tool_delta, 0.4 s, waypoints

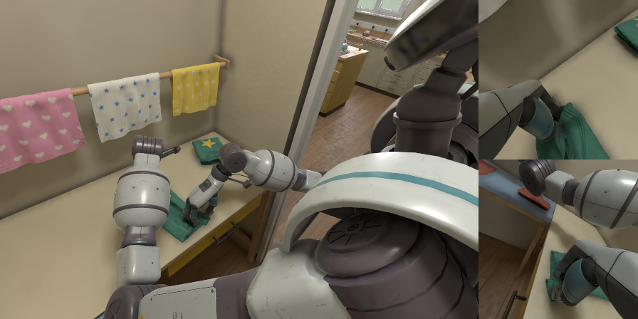R -54 703 545, -2 100 -2, -83 -3 -55, 20, tips 21 38 153, 30 78 155, 6 78 155. L -267 703 670, 13 98 -14, 68 -19 -71, 0, tips 22 -46 154, 31 -66 155, 4 -61 154. Base. Camera 1526, 7 61 79, 99 -12 0

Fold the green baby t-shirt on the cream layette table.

R499500503500500500502t501499500i500500500m500500501 L500500500502500499500t504459480i497525487m504513494 B500500500
